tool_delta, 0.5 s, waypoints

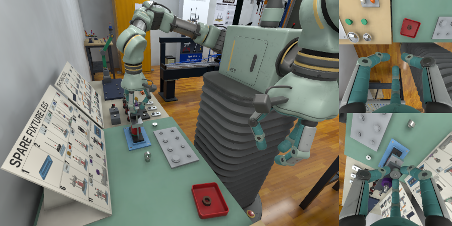R -122 316 566, -3 100 7, -92 0 -39, 27, tips 0 -22 146, 19 10 147, -19 11 147. L 217 214 236, 0 100 0, -79 0 61, 29, tips 0 23 146, 20 -11 146, -20 -11 146. Base. Camera 505, 2 51 86, 100 -4 0

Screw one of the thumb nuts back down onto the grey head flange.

R500500500500499499491t500503500i496498500m503498500 L500500500500500500499t500499500i500500500m500500500 B500500500
